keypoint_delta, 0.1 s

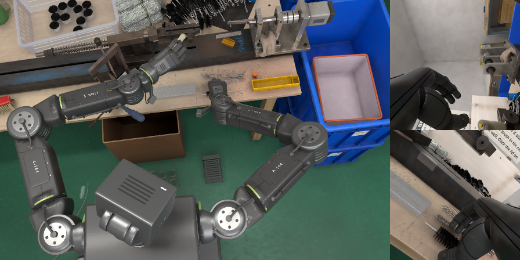R 14 1206 577, -8 97 24, -10 -25 96, 36, tips 12 11 105, 17 59 106, 3 59 105, -10 59 102, -23 61 92. L -97 959 604, 19 46 87, -87 48 -6, 26, tips 13 -20 104, 18 -59 105, 3 -59 105, -10 -59 102, -23 -61 92. Base. Camera 1983, -4 94 34, 100 4 0

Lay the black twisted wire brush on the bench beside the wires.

R515462525505499499506504491t501506499i500500500m500500500r500500500l500500500 L500500500496501499503497499t500500500i500501500m500500500l500500500 B500500500
